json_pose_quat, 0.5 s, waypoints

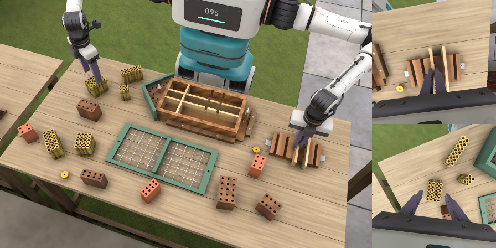R 338 -427 104, 0 0 -100, 47 88 0, 74. L 357 416 38, 0 0 -100, 1 100 0, 7. Base. Camera 1034 201 1029, -53 -17 -83, -32 95 1
{"right": {"position": [0.338, -0.427, 0.104], "rotation": [0.001, -0.242, -0.970, 0.001], "gripper": 0.074}, "left": {"position": [0.357, 0.416, 0.038], "rotation": [0.002, 0.003, 1.000, 0.001], "gripper": 0.007}, "base": [0.000, 0.000, 0.000]}

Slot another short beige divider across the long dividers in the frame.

{"left": {"position": [0.357, 0.416, 0.070], "gripper": 0.000}}
